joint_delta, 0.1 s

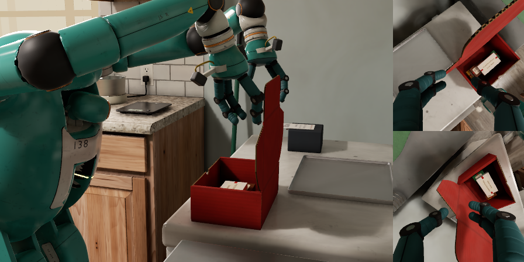R joints 99 58 -57 86 92 -85 -92, 588 -140 248, 29 25 -92, -79 61 -8, 37, tips 0 -28 145, 12 27 146, -12 27 146. L joints 100 56 -58 84 -87 86 -82, 588 129 242, 26 -25 -93, -69 -73 0, 46, tips 0 32 145, 12 -31 146, -12 -31 146. Torso joints 462. Base. Camera 774 -1059 435, -29 93 -23, 95 30 -1

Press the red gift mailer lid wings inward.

R500500500500500500500501t500500500i500500500m500500500 L501492504480501495457501t500500500i500499500m500499500 B500500500
